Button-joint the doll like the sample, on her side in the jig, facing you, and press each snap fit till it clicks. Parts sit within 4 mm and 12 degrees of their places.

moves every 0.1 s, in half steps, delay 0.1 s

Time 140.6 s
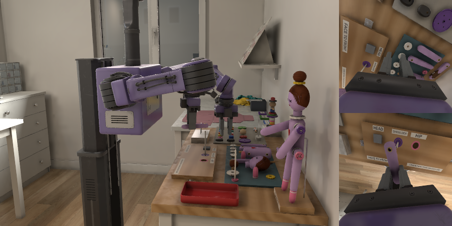C510 R520576565497600507515508401022e520516477 L560590588500600500600500507024e538518668

R499510487
R498512495
R500514500498500499500
R500520500
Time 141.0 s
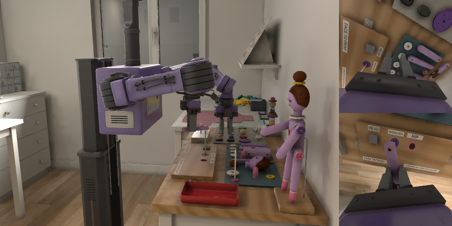C510 R520578562498600506516506401022e519516475 L560590588500600500600500507024e538518668

R500530500e505524502
R500542500
R500556500
R500564500
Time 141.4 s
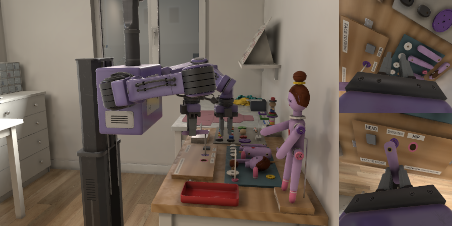C510 R520583562498600505516505401022e520520476 L560590588500600500600500507024e538518668

R500568500e505546502
R500570500e505548504
R500568500e504546502
R500560500e501540503
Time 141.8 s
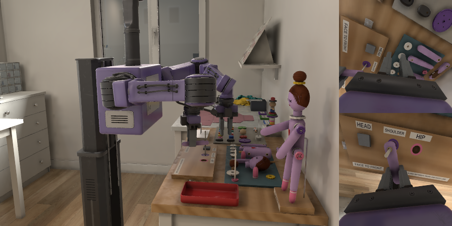C510 R520595562498600505516505401022e521527476 L560589588500600500600500507024e538518668

R500544500
R500526500
hold
hold
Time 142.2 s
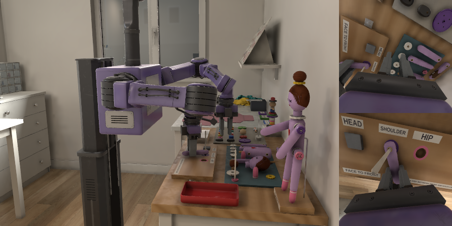C510 R520604562498600505516505401022e521533477 L560590588500600500600500507024e538518668

hold
R501500498500500500510 L500500500500500500513
hold
hold
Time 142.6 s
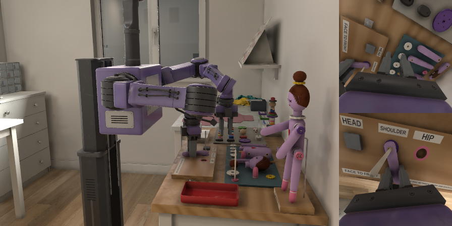C510 R520604562498600505516505401030e521533477 L560590588500600500600500507037e538518668

hold
R500498500 L502500501
R501488498500502500500 L512506508500504500500
R502472495500506500500 L525514513500506500500
R510444483499520502500 L542528523500510500500
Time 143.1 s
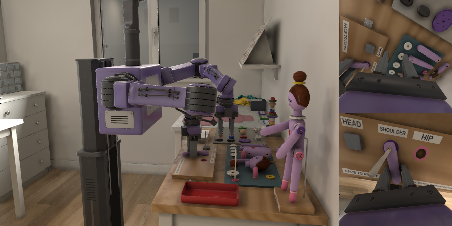C510 R520603562498600505516505401032e521533477 L560590589500600500600500506037e538518668

R519416467499534502500e481442465 L549536528500512500500
R527392449499550502500e466424450 L544536524500510500500
R533388436497562503500e455418443 L527528514501508498500
R539406423497574503500e446428439 L511514505501504498500
